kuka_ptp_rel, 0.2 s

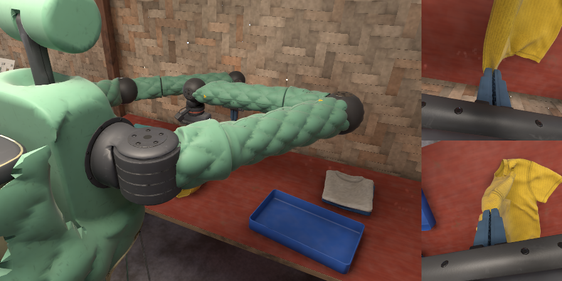R joints 91 38 -95 126 -93 86 -92, 591 -52 1042, 1 0 -100, 0 100 0, 1. L joints 78 11 -80 63 76 -91 51, 954 -54 970, 0 0 -100, 1 100 0, 2. Torso joints 740. Base. Camera -329 -599 1644, 77 40 -49, 47 -89 0

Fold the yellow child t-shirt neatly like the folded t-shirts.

R: PTP_REL {A1 -0.63, A2 1.21, A3 -0.46, A4 0.37, A5 -0.93, A6 -0.41, A7 -0.76}
R: GRIP(0.2)
L: PTP_REL {A1 -0.44, A2 -1.02, A3 -0.15, A4 -0.97, A5 -0.43, A6 0.46, A7 0.09}
L: GRIP(1.5)
